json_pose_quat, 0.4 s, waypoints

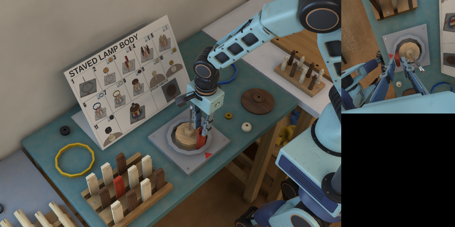R 337 240 938, 0 0 -100, 100 7 0, 24. Base. Camera -230 828 2028, 48 -39 -78, -62 -78 1
{"arm": {"position": [0.337, 0.240, 0.938], "rotation": [0.000, -0.681, -0.732, 0.001], "gripper": 0.024}, "base": [0.000, 0.000, 0.000]}

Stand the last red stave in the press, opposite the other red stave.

{"arm": {"position": [0.337, 0.244, 0.954], "rotation": [-0.001, -0.681, -0.732, 0.001]}}
